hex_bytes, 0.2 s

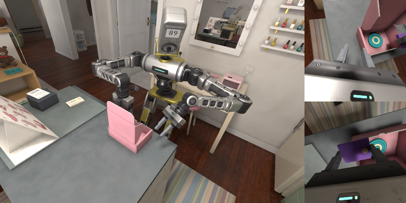R -118 574 647, 0 100 0, 81 0 -58, 85. L 80 553 507, -63 69 -36, -49 0 87, 40. Base. Camera 670, 4 60 80, 100 -7 0

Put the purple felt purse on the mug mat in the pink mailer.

75CA62825800800800416800800800800800800A36800800800
